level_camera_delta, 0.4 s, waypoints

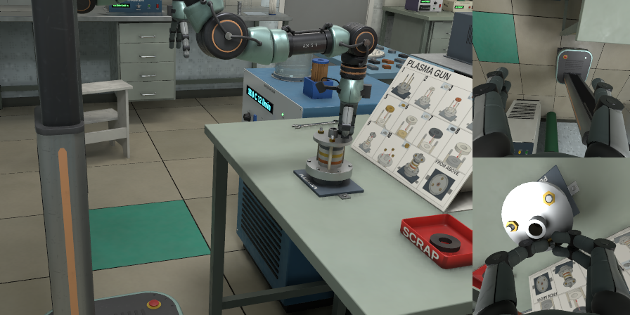R 283 434 1252, 0 100 1, 22 -1 98, 4, tips 0 -12 129, 12 9 130, -12 8 130. L -161 329 1729, 0 100 0, 33 0 -94, 126, tips 0 75 145, 12 -74 147, -12 -74 147. Base. Camera 554, 2 37 93, 100 -4 0

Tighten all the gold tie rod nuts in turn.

R500502499500500500515t500493501i500509501m500509501 L500500500 B500500500
